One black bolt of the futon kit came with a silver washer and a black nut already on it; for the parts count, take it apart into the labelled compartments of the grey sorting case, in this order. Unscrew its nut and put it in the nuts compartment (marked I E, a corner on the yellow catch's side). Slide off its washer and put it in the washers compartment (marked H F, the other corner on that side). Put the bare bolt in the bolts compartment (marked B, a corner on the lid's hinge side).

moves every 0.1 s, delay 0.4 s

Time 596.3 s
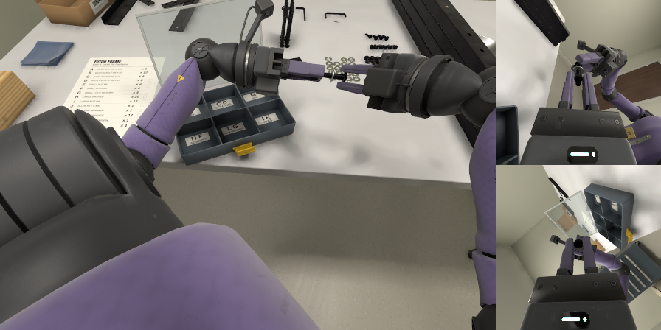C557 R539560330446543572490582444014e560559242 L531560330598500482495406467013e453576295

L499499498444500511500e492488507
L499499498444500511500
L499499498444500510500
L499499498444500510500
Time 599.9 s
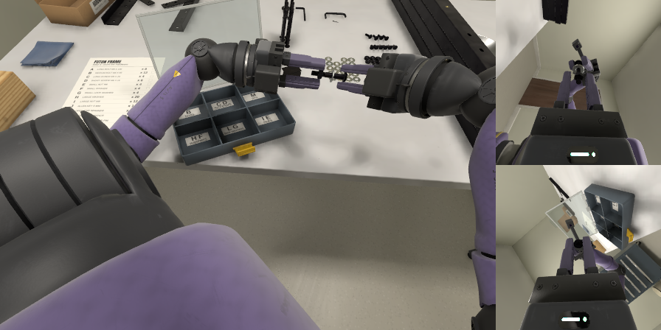C557 R539560330447543573490582444014e560559242 L531560330598501482497402479022e452575295

L499499499556501489500
L499499498556501489500
L500499498556500490500
L500499498556500490500e514505498
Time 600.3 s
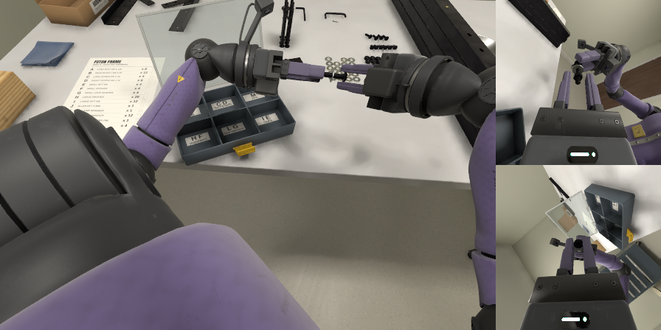C557 R539560330447543573490582444014e560559242 L531560330598501482486444418022e456579294

L500499498555501489500
L500499498555501490500
L500499499541500493500
L500499499519500497500
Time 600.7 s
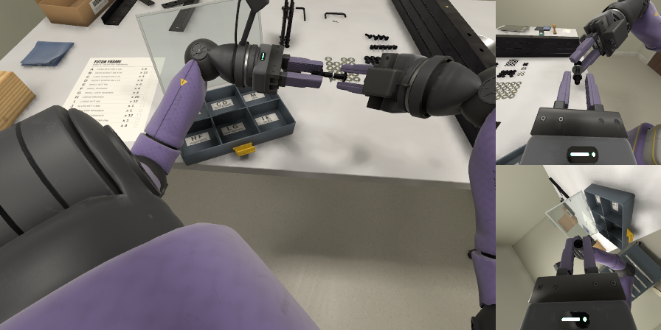C557 R539560330447543573490582444014e560559242 L531560330598501482483528405022e461581292

hold
hold
L500499498499501500487
hold
